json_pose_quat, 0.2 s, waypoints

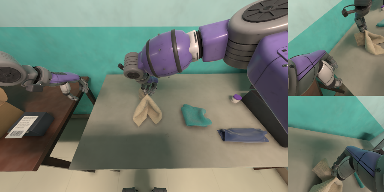R 528 -18 136, -6 5 -100, 71 -70 -7, 0, tips 16 35 124, 21 49 125, 3 45 125, -12 47 122. L 458 293 193, 1 0 -100, -91 42 -1, 36, tips 15 -22 124, 21 -72 125, 4 -73 125, -13 -73 121. Base. Head 0 49. Camera 161 0 519, 66 0 -75, 0 -100 0
{"right": {"position": [0.528, -0.018, 0.136], "rotation": [0.033, -0.922, -0.386, 0.017], "gripper": 0.000, "thumb": [0.016, 0.035, 0.124], "index": [0.021, 0.049, 0.125], "middle": [0.003, 0.045, 0.125], "ring": [-0.012, 0.047, 0.122]}, "left": {"position": [0.458, 0.293, 0.193], "rotation": [0.005, -0.537, 0.844, -0.003], "gripper": 0.036, "thumb": [0.015, -0.022, 0.124], "index": [0.021, -0.072, 0.125], "middle": [0.004, -0.073, 0.125], "ring": [-0.013, -0.073, 0.121]}, "base": [0.000, 0.000, 0.000], "head": [0.001, 0.852]}

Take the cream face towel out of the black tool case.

{"right": {"position": [0.571, -0.017, 0.089], "rotation": [0.015, -0.917, -0.397, 0.010], "thumb": [0.019, 0.062, 0.112], "index": [0.019, 0.032, 0.117], "middle": [0.005, 0.038, 0.121]}, "left": {"position": [0.459, 0.293, 0.192], "ring": [-0.013, -0.073, 0.122]}, "head": [0.008, 0.847]}
